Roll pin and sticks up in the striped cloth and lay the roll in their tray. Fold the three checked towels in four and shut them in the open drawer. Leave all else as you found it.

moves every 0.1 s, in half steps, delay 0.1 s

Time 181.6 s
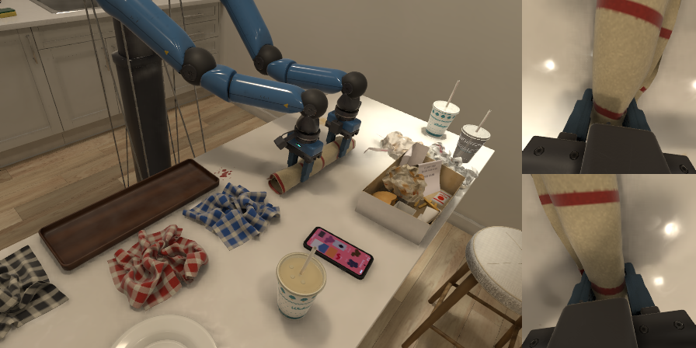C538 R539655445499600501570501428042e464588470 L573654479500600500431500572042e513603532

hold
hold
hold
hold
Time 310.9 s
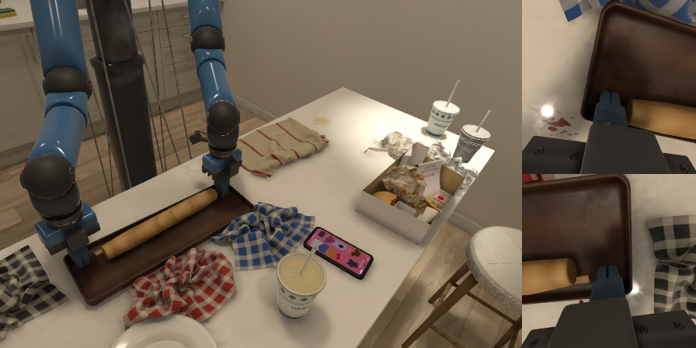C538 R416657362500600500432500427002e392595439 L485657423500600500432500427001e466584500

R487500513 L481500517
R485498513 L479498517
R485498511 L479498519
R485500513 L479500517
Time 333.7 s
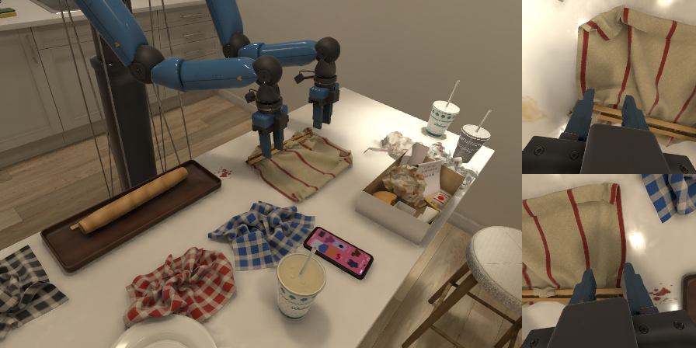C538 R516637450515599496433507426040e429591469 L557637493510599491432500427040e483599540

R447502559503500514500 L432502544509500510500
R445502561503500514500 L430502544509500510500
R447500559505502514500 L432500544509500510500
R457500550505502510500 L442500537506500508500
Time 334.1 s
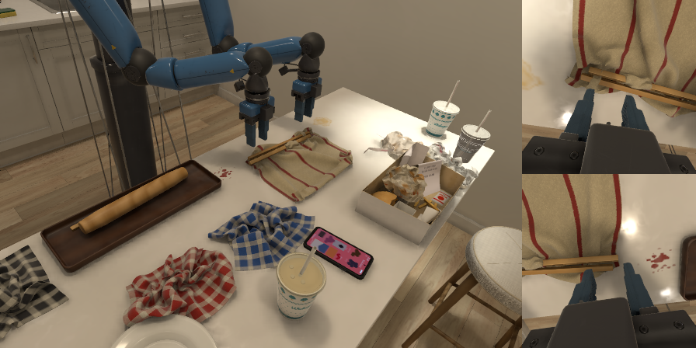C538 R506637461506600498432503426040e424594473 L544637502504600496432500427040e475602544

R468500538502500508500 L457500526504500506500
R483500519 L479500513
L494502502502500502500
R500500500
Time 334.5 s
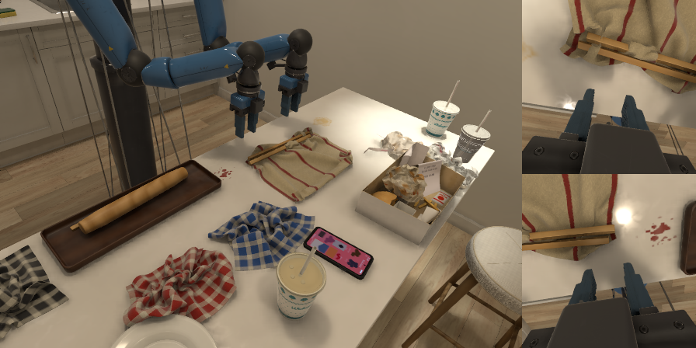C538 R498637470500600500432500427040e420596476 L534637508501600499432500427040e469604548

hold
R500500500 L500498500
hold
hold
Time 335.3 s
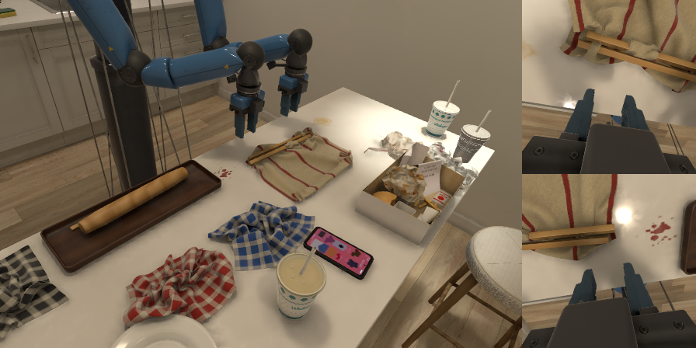C538 R498638470500600500432500427040e420596475 L534637508500600500432500427040e469604548

hold
R502500500500492500503 L506500496
R504500498500484500500 L511502489
R506502494500476500500 L515506483
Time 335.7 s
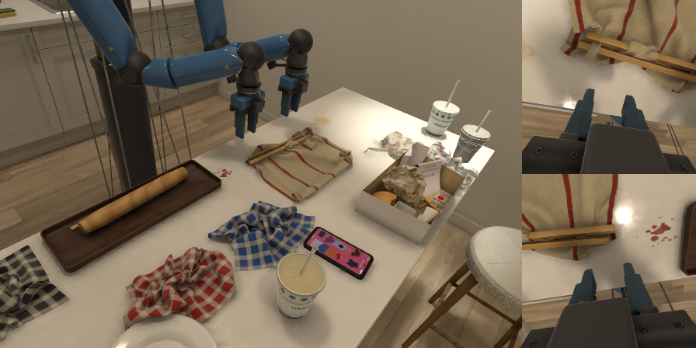C538 R499638470500600500435500424041e421596475 L535637507500600500432500427040e470603547

R506506494500468500495 L519508481
R508508494500464500500 L523508479
R508508494500464500500 L523508479
R506508494500464500505 L521510481
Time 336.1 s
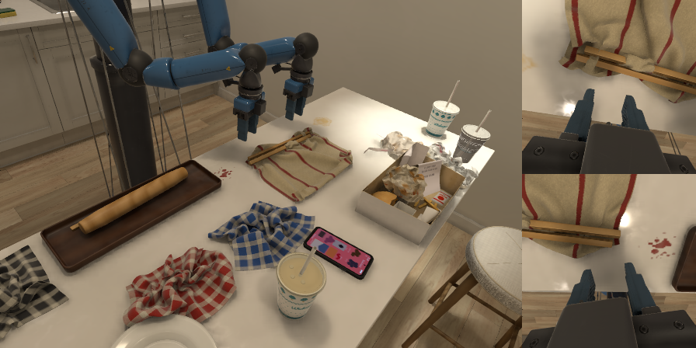C538 R500639468500600500455500411040e422595475 L539639503500600500432500427040e475602544

R506508496500464500500 L519512483
R508508496500466500500 L519512483
R508510494500466500500 L519514483
R506510494500464500500 L517514483
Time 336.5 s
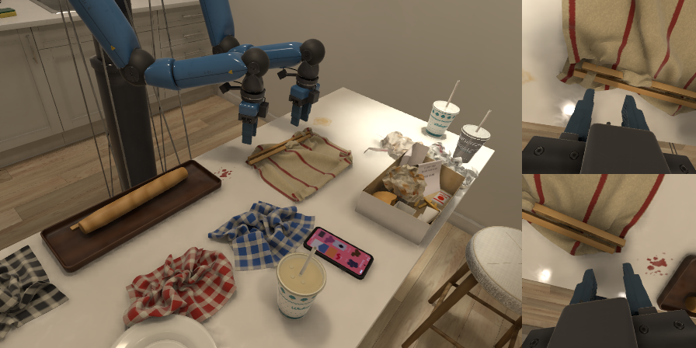C538 R502641467500600500481500402038e423594474 L544642499500600500432500427040e479600541

R506512494500464500500 L517514483
R506512496500466498500 L517516483
R506512496500466500500 L517518483
R504512496500466500500 L517520483
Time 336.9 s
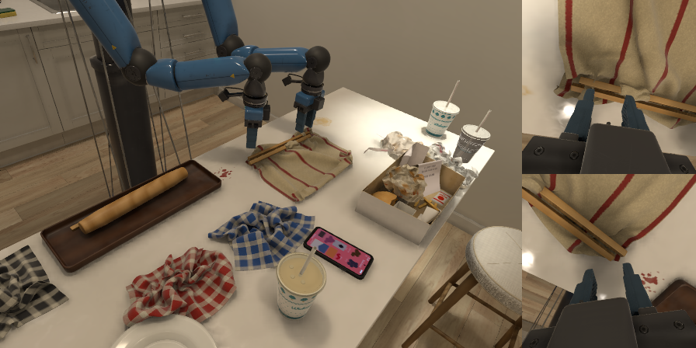C538 R503643466500600500505500400038e424594474 L547645496500600500432500427040e481599539

R506512494500464500503 L517522483
R506514494500464500500 L515522485
R506514496500466498500 L511522489
R506516498500466498495 L506522494
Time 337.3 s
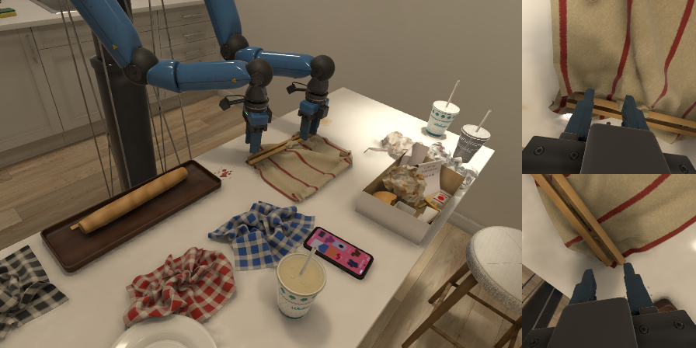C538 R505647464500600501535501406041e425593473 L551651492500600500432500427040e485597536

R506518496498464500500 L500520500
R506518496498464500500 L500520502
R504520498500466500505 L500518502
R502516498500474500500 L500514500
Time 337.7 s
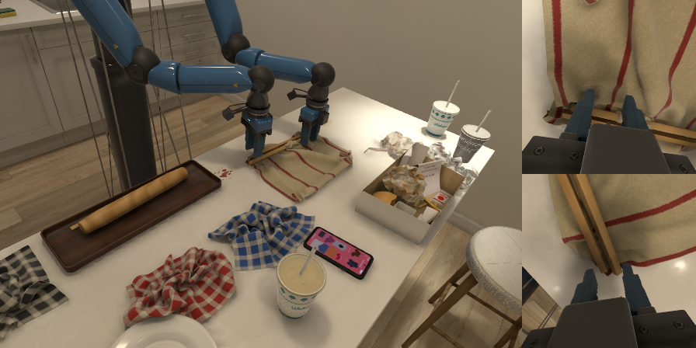C538 R506651464500600500559500419036e427592473 L552655491500600500432500427040e485597536

R502512498500482500500 L500510500
R502506498500490500500 L500506500
R500500500500496500500
hold
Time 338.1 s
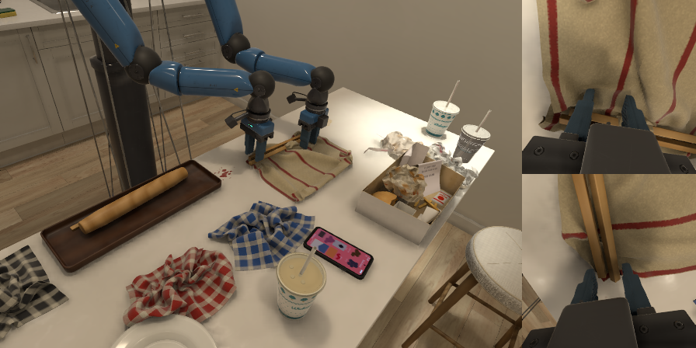C538 R506653463500600500568500427036e427592473 L552657491500600500432500427040e485597536

hold
hold
hold
hold
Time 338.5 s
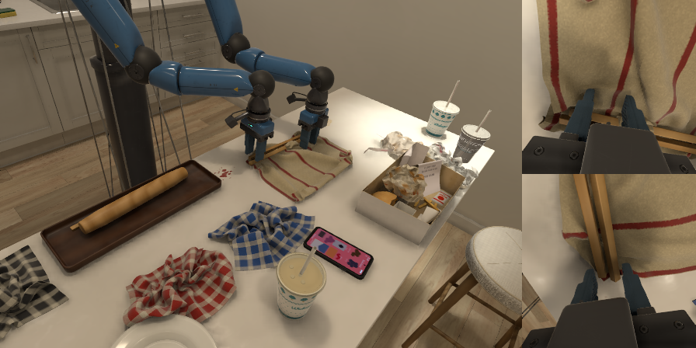C538 R506653463500600500568500427036e427592473 L552657491500600500432500427040e485597536

L500502498
hold
hold
hold
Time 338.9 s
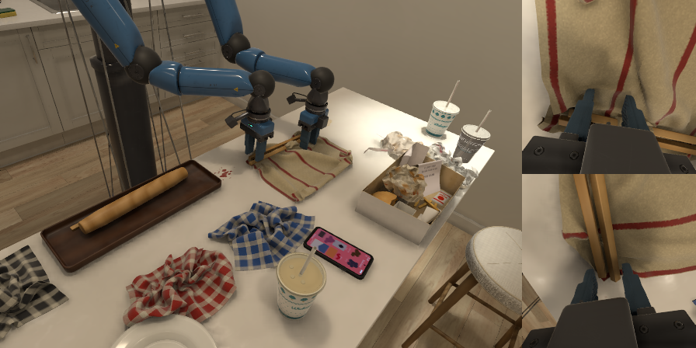C538 R506653463500600500568500427036e427592473 L552658491500600500432500427040e486597536

hold
R500504500500500500505
R500506500500502500500
R502510500 L500502502
R502512502500502500500
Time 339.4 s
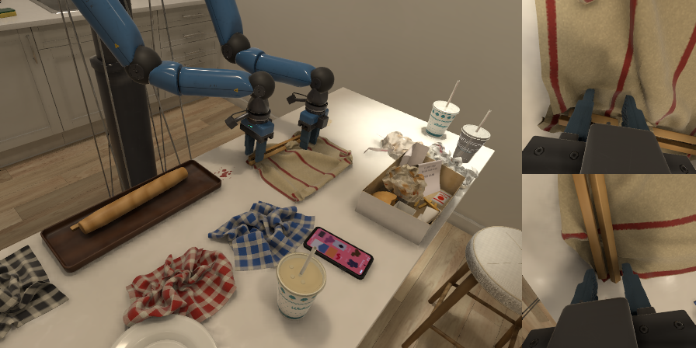C538 R506654463500600500568500426036e427592473 L552658491500600500432500427040e486597536

R502514502500504500505 L498504500
R502512502500504498497
R502510500
R502508500500502500500 L500502502
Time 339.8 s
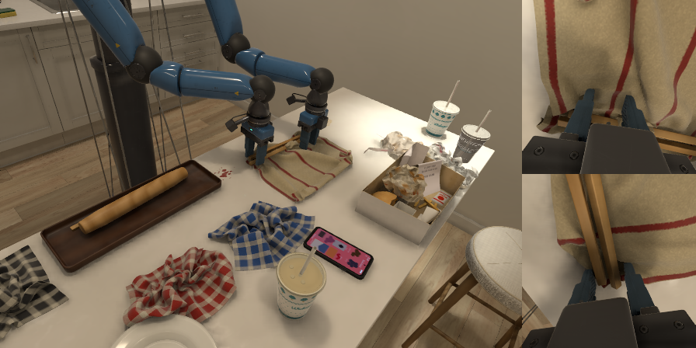C538 R507657464500600500566500425041e427592473 L552658491500600500432500427040e485597536

R502504500500502500496
R500500500500500500500
hold
hold
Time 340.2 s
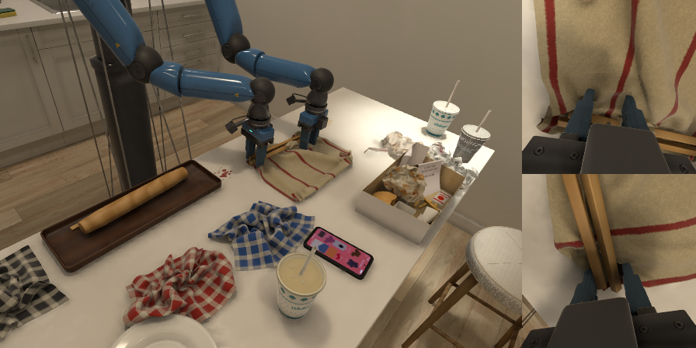C538 R507658463500600500566500424037e428592473 L552659492500600500432500427040e485597536

hold
hold
R500500500500500500504 L500502500
L500504500
L500506500
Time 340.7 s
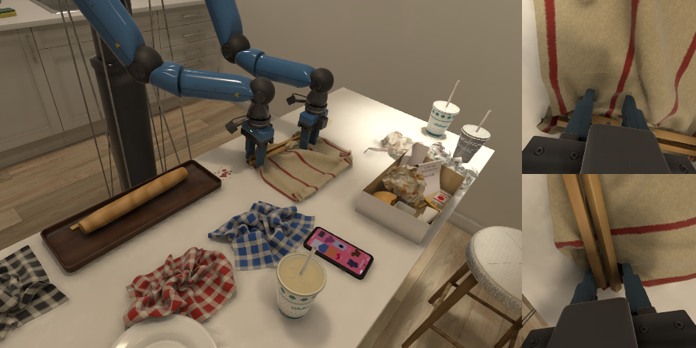C538 R507658463500600500566500424037e428592473 L552659492500600500432500427040e485597536

hold
R500500500500500500496 L500504500
L500506500
L500506500
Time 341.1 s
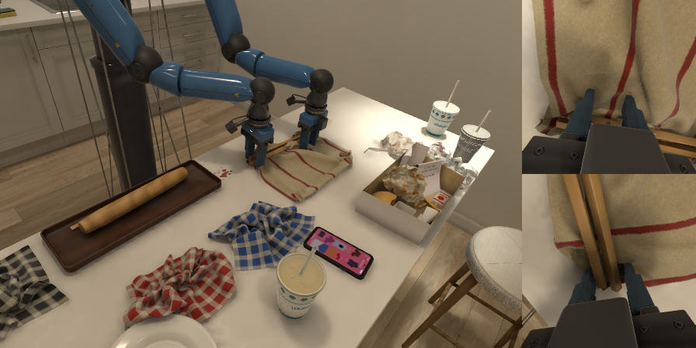C538 R507658463500600500566500424041e428591473 L552659492500600500432500427040e486597536

L500508500
hold
hold
hold
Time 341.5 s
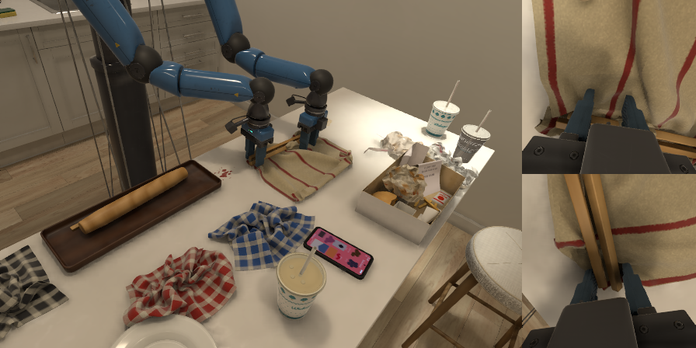C538 R507658463500600500566500424037e428591473 L552659492500600500432501427040e486596536

hold
R502500500500500500490
R500500500500500500490 L500510500
R500500500500500500490
R502500500
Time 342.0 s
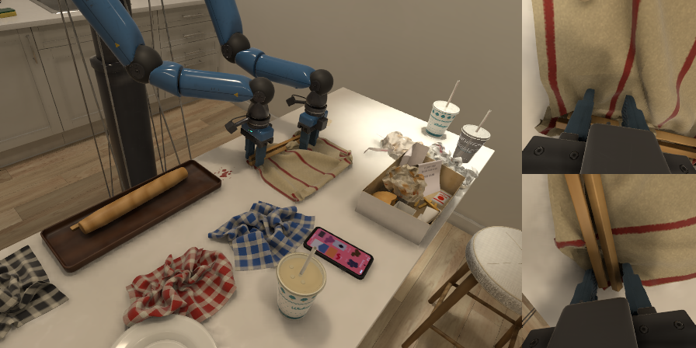C538 R507658464500600500566500424033e428592473 L552659492500600500432501427040e486596536

R504500500500500500490
R504500500500500500490
R502500500500500500490
R502500500500500500490
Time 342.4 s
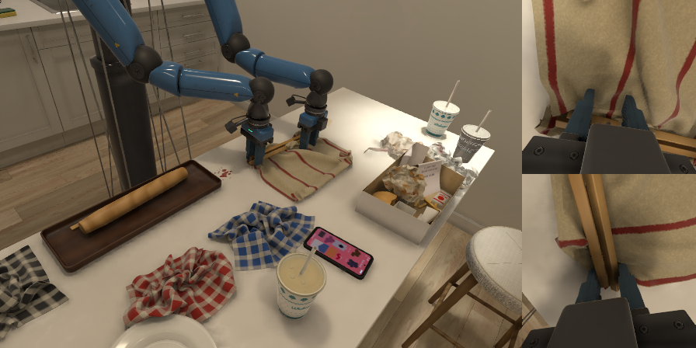C538 R507658464501600500566500425023e428592473 L552659492500600500432501427040e486596536

R502502498500502502477
R502502498
hold
hold
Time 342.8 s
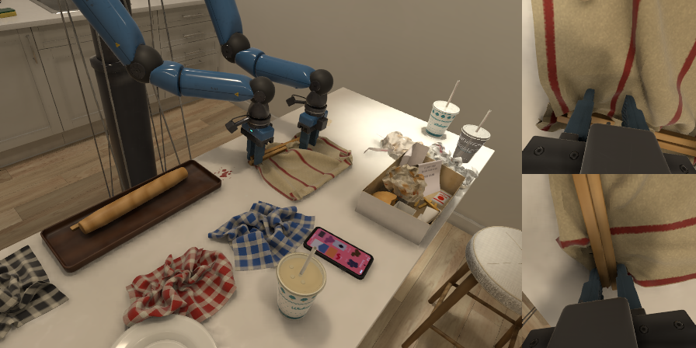C538 R507658464500600500566500425023e428591473 L552659491500600500432501427040e486596536

hold
hold
hold
hold
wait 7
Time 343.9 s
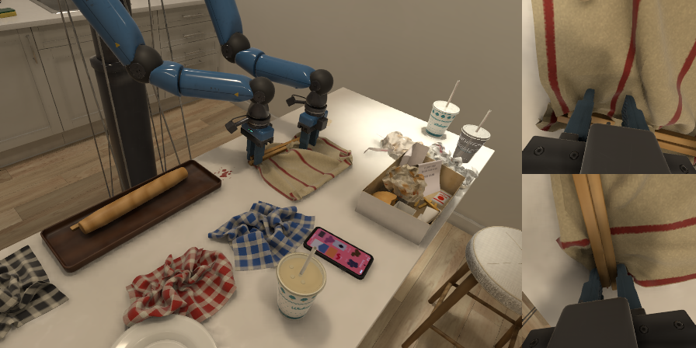C538 R507658464500600500566500425023e428591473 L552659492501600500432501427040e486596536

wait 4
R500502498
R498500496
R496498494
R496498492
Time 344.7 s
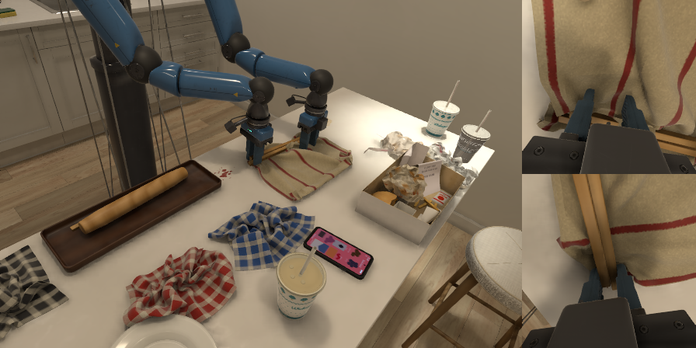C538 R506658463500600500566500425023e427592473 L552659491500600500432501427040e486596536

R496496492
R494496492
R493496490
R493496490
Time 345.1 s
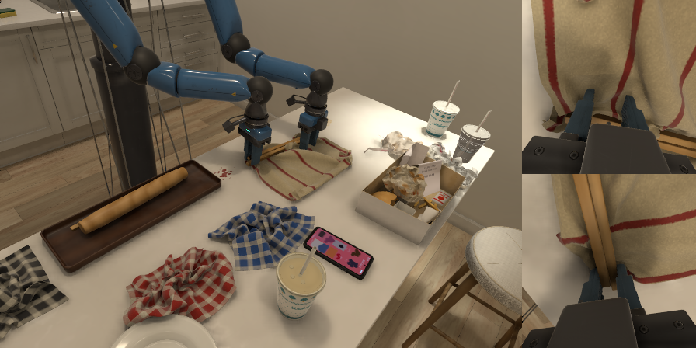C538 R504657461499600500566500425023e426593472 L552659491500600500432501427040e486596535

R494498492
R492498492
R491496490
R493498490
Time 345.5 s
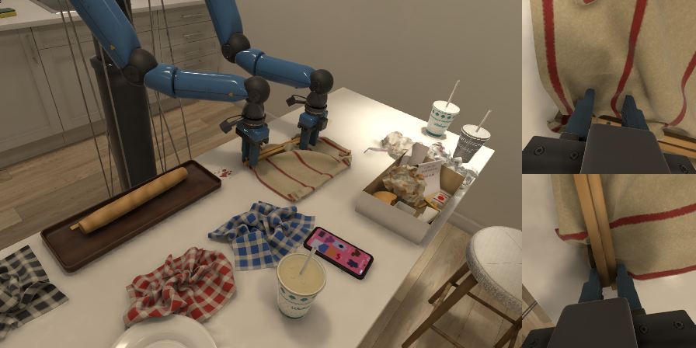C538 R503656460500600500566500425023e424594472 L552659491500600500432500427040e486596535

R491498490
R489498491
R489498491
R489500491
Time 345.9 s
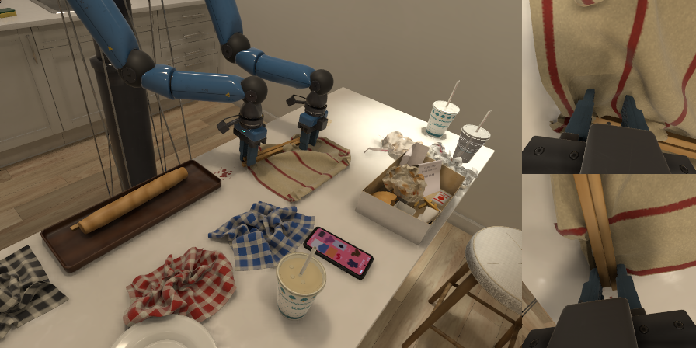C538 R501656458500600500566500424022e422595471 L552659491500600500432500427039e486596535

R491498490 L500510502
R489498491
R489498491
R491500490
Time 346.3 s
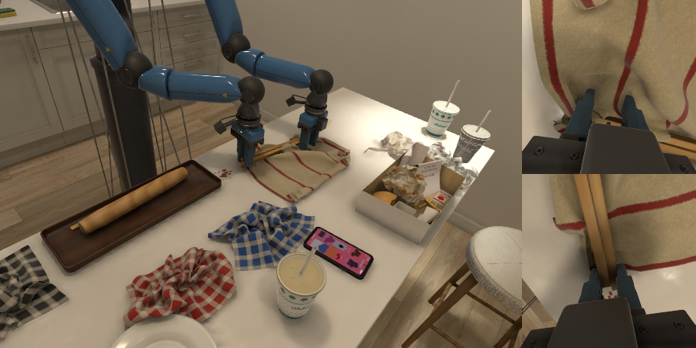C538 R499655457500600500565500424022e421595471 L552659491500600500432500427040e486596535

R491500490
R489498491
R489498491
R489498491
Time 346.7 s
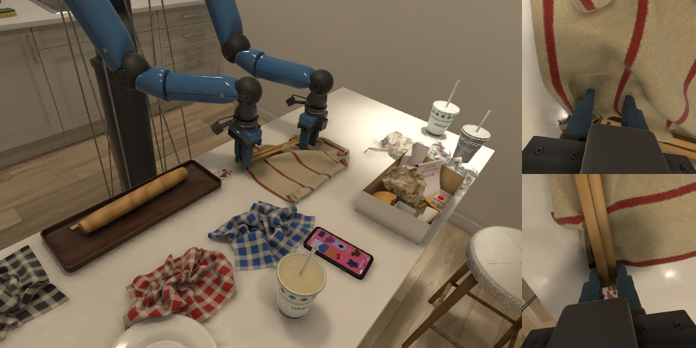C538 R497655455500600500565500424022e419596471 L552659491500600500432500427039e486596535

R489498489
R489500489
R504502504
hold
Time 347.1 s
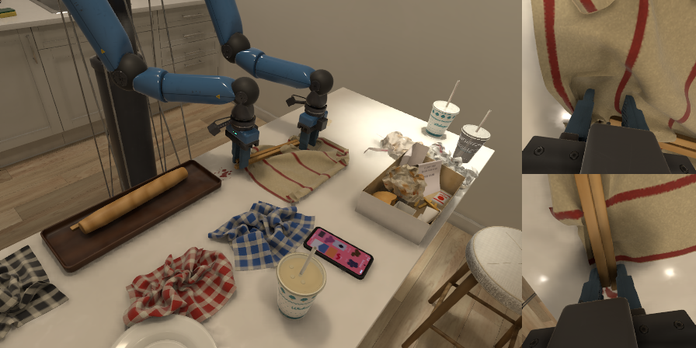C538 R497655454500600500565500424022e418596470 L552659491500600500432500427040e486596535

R504500504
hold
hold
hold
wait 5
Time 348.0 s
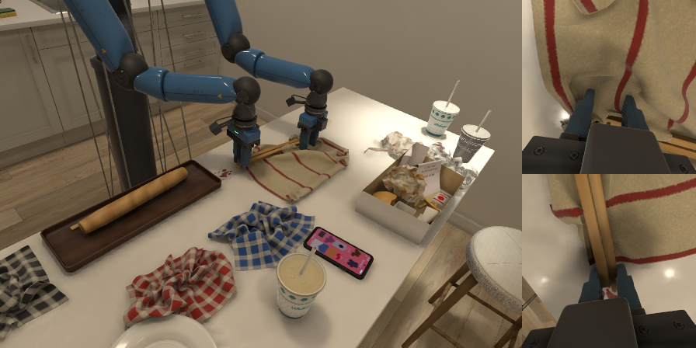C538 R497655455500600500565500424022e419596471 L552659491500600500432500427040e486596536

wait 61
R500500498
R496500496
R494500494
R494500492
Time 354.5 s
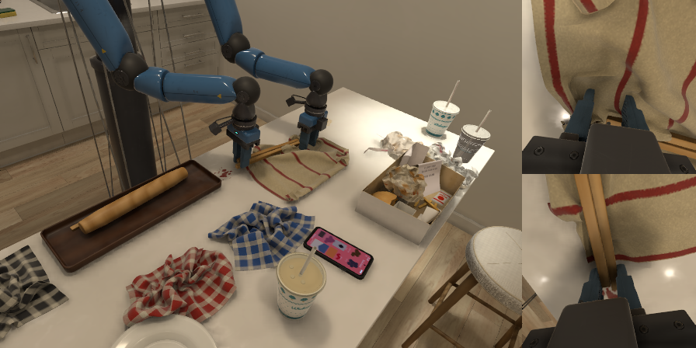C538 R496655454500600500565500424022e418597470 L552659491500600500432500427040e486596536

R492500492
R492500492
R494500492
R494498492
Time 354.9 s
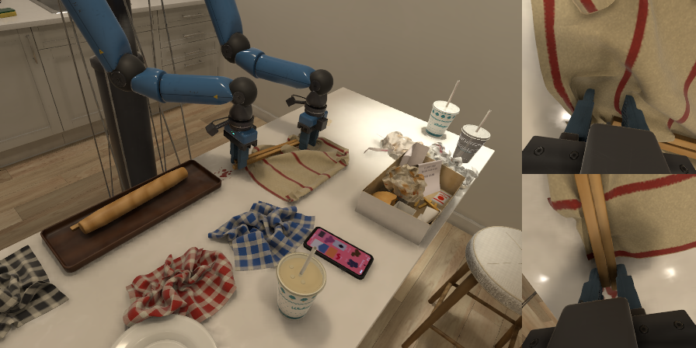C538 R494655453500600500565500424022e416597470 L552659491500600500432500427040e486596536

R492498492
R491500490
R491500490500498500500
R492500492
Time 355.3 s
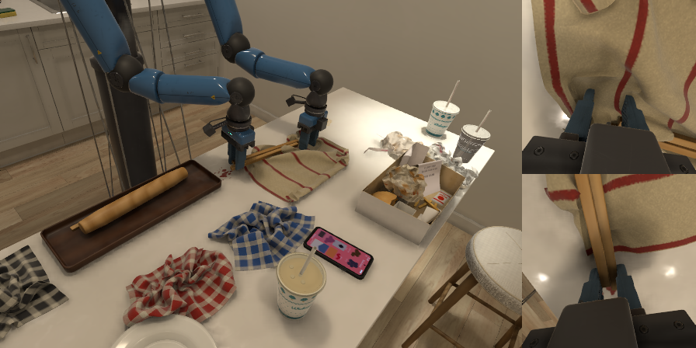C538 R493654451500600500565500424022e415598470 L552659491500600500432500427040e486596536

R492498492
R492498492
R494498492
R494500492
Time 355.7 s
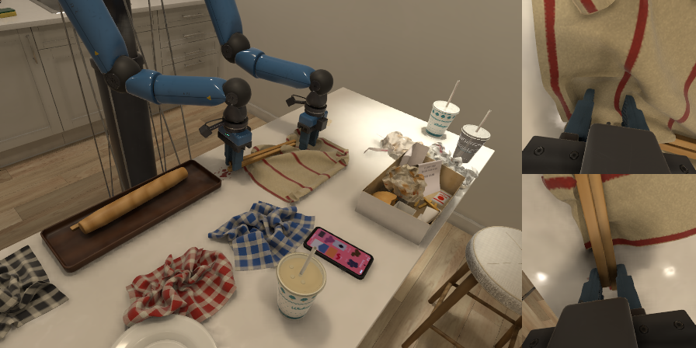C538 R491654450500600500565500424022e413599470 L552659491500600500432500427040e486596536

R492500492
R492500492
R494498492
R494498492
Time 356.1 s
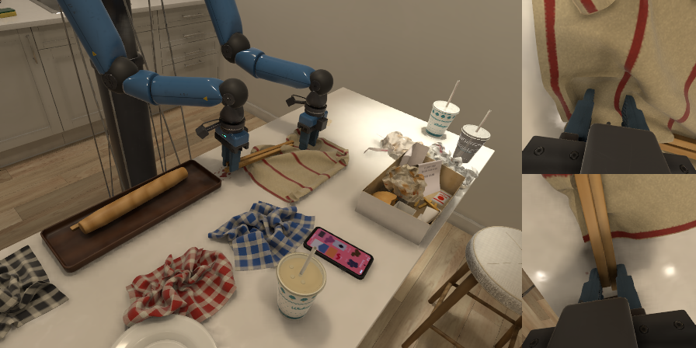C538 R489654448500600500565500424022e412599469 L552659491500600500432500427040e486596536

R494500492
R494500494
R494498494
R494498492
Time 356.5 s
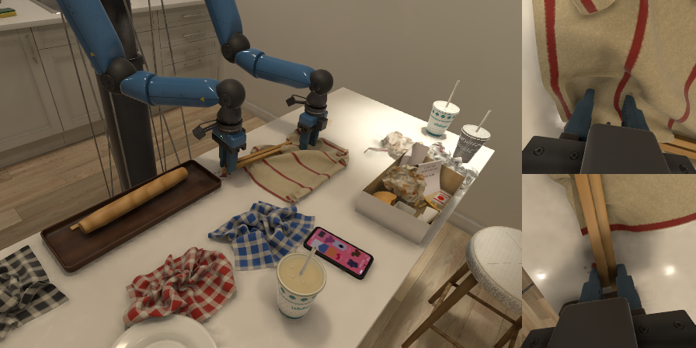C538 R487654446500600500566500424022e410600469 L552659491500600500432500427040e486596536

R494498492
R492500492
R492500492
R494498492
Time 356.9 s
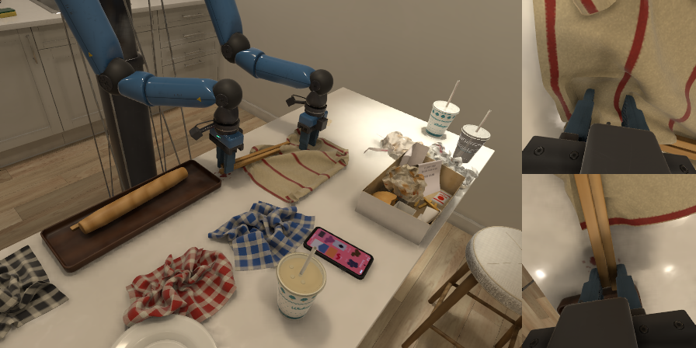C538 R485653445500600500566500424022e409600469 L552659491500600500432500427040e486596536

R494498492
R494498492
R494500492
R494500492
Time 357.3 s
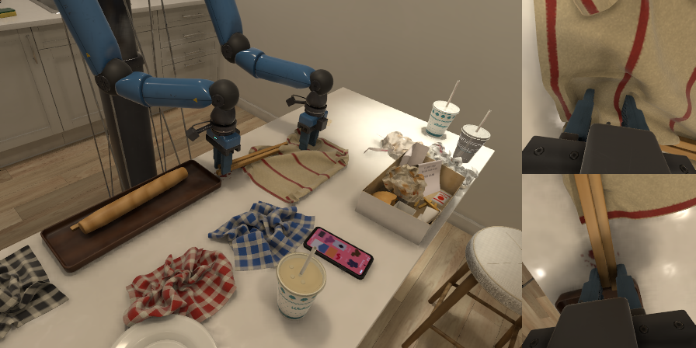C538 R483653443500600500566500425022e408601469 L552659491500600500432500427040e486596536

R494498492
R492498492
R492498492
R494498492
